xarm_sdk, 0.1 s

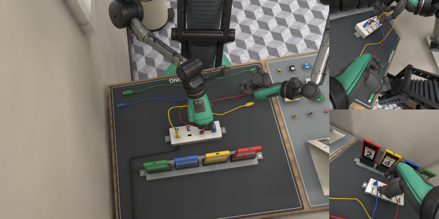R 475 43 124, -3 23 -97, 99 16 1, 13, tips 15 27 125, 15 67 125, 6 43 74, -10 40 66, -21 39 60. L 287 167 110, -79 -58 -19, -59 66 47, 16, tips 17 -25 106, 17 -68 108, 6 -43 74, -10 -40 66, -21 -39 59. Base. Camera 771 2 1021, -34 -13 -93, -10 99 -10
right.set_servo_cartesian([475.3, 43.3, 123.8, 179.4, -13.1, 99.2])
right.set_gripper_position(118)
right.move_thumb(15.2, 26.8, 124.5)
right.move_index(15.3, 67.0, 125.5)
right.move_middle(6.5, 43.4, 74.3)
right.move_ring(-9.8, 40.3, 65.9)
right.move_little(-21.2, 38.9, 60.0)
left.set_servo_cartesian([286.7, 166.9, 110.3, 112.0, -59.7, -73.1])
left.set_gripper_position(140)
left.move_thumb(17.3, -25.1, 106.1)
left.move_index(17.2, -68.4, 107.8)
left.move_middle(6.3, -43.4, 74.2)
left.move_ring(-9.8, -40.3, 65.9)
left.move_little(-21.1, -39.3, 59.2)
base.move(0.0, 0.0, 0.0)

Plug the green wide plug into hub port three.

right.set_servo_cartesian([466.4, 39.9, 139.2, 179.7, -13.1, 99.2])
right.move_thumb(15.1, 26.6, 124.8)
right.move_index(15.0, 67.3, 125.5)
right.move_middle(6.5, 43.4, 74.6)
right.move_ring(-9.8, 39.7, 65.9)
right.move_little(-20.9, 38.8, 60.2)
left.set_servo_cartesian([286.6, 167.1, 110.2, 112.0, -59.7, -73.1])
left.set_gripper_position(137)
left.move_index(17.3, -67.9, 107.7)
left.move_middle(6.3, -43.4, 74.3)
left.move_ring(-9.8, -40.2, 65.9)
left.move_little(-20.9, -39.4, 59.3)
